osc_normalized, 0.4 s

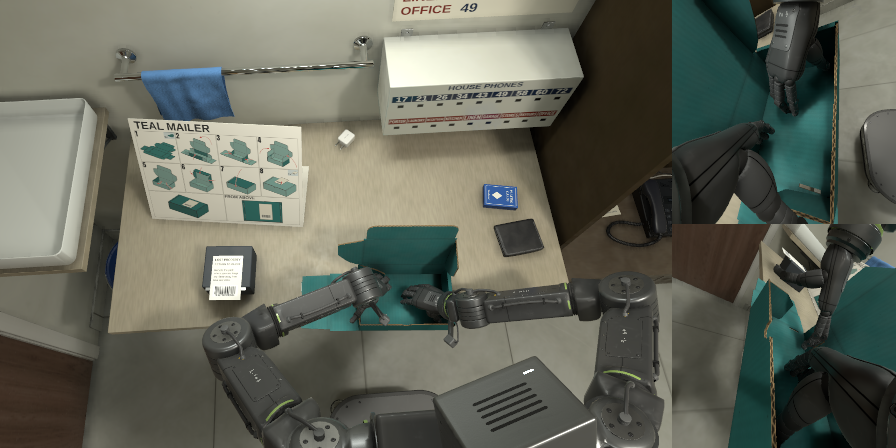R 377 -47 816, -1 -3 -100, 59 81 -3, 81, tips 13 -11 103, 18 89 104, 4 90 106, -11 90 102, -23 87 86. L 392 87 847, -26 28 -93, -63 68 38, 81, tips 13 31 89, 18 -110 90, 4 -111 91, -10 -111 88, -26 -105 71. Base. Camera 110 182 2052, 39 -2 -92, -7 -100 -1

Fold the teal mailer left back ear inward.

[-0.001, 0.002, 0.001, 0.000, 0.000, 0.000, -1.00, 0.000, 0.000, 0.000, 0.000, 0.000, 0.000, -0.005, -0.001, -0.007, 0.000, 0.000, 0.000, 0.000, 0.000, 0.000, 0.037, 0.320, -0.013, -0.113, -0.067, -0.447, -1.00, 0.000, 0.000, 0.000, 0.000, 0.000, 0.000, 0.000, 0.000, 0.000, 0.000, 0.000, 0.000, -0.006, -0.007, -0.005, 0.000, 0.000, 0.000]
